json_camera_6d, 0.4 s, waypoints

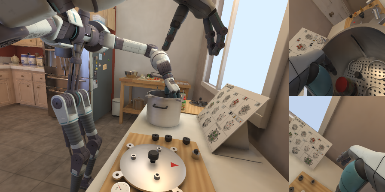R 138 -147 418, -9 97 24, 99 11 -6, 119, tips 21 -14 152, 34 129 154, 9 130 155. L 178 54 890, 6 95 31, -43 -25 87, 37, tips 21 -18 153, 22 -96 155, 9 -54 85. Base. Camera 1213, 8 -97 -24
{"right": {"position": [0.138, -0.147, 0.418], "rotation": [0.087, -0.232, 0.969, 0.992, 0.107, -0.063], "gripper": 0.119, "thumb": [0.021, -0.014, 0.152], "index": [0.034, 0.129, 0.154], "middle": [0.009, 0.130, 0.155]}, "left": {"position": [0.178, 0.054, 0.890], "rotation": [-0.899, 0.189, -0.396, -0.434, -0.249, 0.866], "gripper": 0.037, "thumb": [0.021, -0.018, 0.153], "index": [0.022, -0.096, 0.155], "middle": [0.009, -0.054, 0.085]}, "base": [0.000, 0.000, 0.000]}

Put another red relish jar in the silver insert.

{"right": {"position": [0.137, -0.147, 0.418], "rotation": [0.087, -0.232, 0.969, 0.992, 0.107, -0.063], "gripper": 0.119, "thumb": [0.021, -0.014, 0.152], "index": [0.034, 0.129, 0.154], "middle": [0.008, 0.130, 0.155]}, "left": {"position": [0.193, -0.067, 0.870], "rotation": [-0.897, 0.180, -0.403, -0.438, -0.249, 0.864], "gripper": 0.036, "thumb": [0.022, -0.019, 0.153], "index": [0.022, -0.097, 0.155], "middle": [0.009, -0.054, 0.093]}, "base": [0.000, 0.000, 0.000]}
